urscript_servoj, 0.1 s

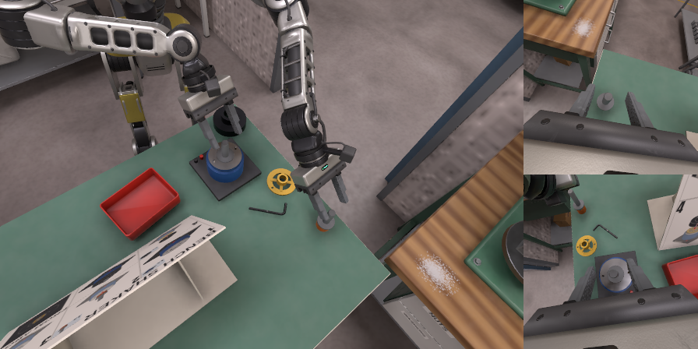R joints 101 -4 -96 73 -106 65 -124, 536 149 159, 51 26 -82, 45 -89 -1, 56. L joints 99 25 -124 45 76 -45 62, 736 350 110, 65 32 -70, 44 -90 0, 55. Torso joints 416. Camera 947 69 741, -45 20 -87, 26 96 9
servoj([1.7599, -0.0737, -1.6796, 1.2666, -1.8474, 1.1284, -2.1595]) # right
rq_move(126) # right
servoj([1.7214, 0.4410, -2.1584, 0.7872, 1.3343, -0.7818, 1.0790]) # left
rq_move(127) # left
set_torso([0.416])

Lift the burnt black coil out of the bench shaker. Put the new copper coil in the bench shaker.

servoj([1.7553, -0.0703, -1.6835, 1.2719, -1.8531, 1.1227, -2.1557]) # right
servoj([1.7208, 0.4401, -2.1579, 0.7857, 1.3353, -0.7820, 1.0787]) # left
